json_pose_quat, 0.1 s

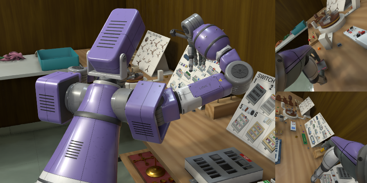R 497 -226 309, 0 0 -100, 100 0 0, 96, tips 15 -12 123, 21 106 124, 4 106 125, -13 107 122. L 726 267 10, 0 -1 -100, -69 -72 0, 20, tips 17 -22 107, 17 -70 108, 6 -44 64, -10 -42 57. Base. Camera -880 -579 696, 86 39 -34, 41 -91 -3
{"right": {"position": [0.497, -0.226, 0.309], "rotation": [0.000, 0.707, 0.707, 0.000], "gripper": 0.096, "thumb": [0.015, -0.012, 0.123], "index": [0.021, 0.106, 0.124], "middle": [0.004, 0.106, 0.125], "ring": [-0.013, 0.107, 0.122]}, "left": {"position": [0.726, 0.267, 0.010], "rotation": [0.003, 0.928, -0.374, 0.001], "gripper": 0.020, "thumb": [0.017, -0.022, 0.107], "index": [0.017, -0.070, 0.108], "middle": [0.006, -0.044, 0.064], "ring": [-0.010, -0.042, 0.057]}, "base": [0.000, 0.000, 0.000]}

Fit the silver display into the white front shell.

{"left": {"position": [0.726, 0.266, 0.043], "gripper": 0.006, "thumb": [0.016, -0.029, 0.105], "index": [0.018, -0.062, 0.105], "middle": [0.006, -0.045, 0.063], "ring": [-0.010, -0.041, 0.057]}}
